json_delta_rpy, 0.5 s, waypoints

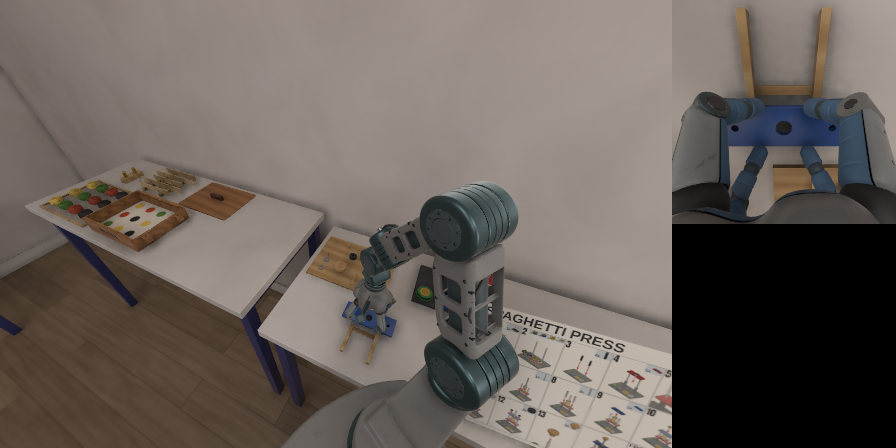R 360 -142 35, 0 0 -100, 100 -8 0, 69, tips 0 -44 157, 44 0 158, 0 44 158, -44 0 158. Base. Camera 17 128 761, 70 -32 -64, -41 -91 0

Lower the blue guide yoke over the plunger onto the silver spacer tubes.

{"arm": {"position": {"x": 4.0, "y": -33.0, "z": 62.1}, "rotation": {"roll": 0.0, "pitch": 0.1, "yaw": 0.0}, "grip": 0.34, "thumb": {"thumb_x": 0.0, "thumb_y": 22.0, "thumb_z": -6.9}, "index": {"index_x": -32.9, "index_y": 0.0, "index_z": -12.9}, "middle": {"middle_x": 0.0, "middle_y": -31.9, "middle_z": -12.9}, "ring": {"ring_x": 32.9, "ring_y": 0.0, "ring_z": -12.9}}}
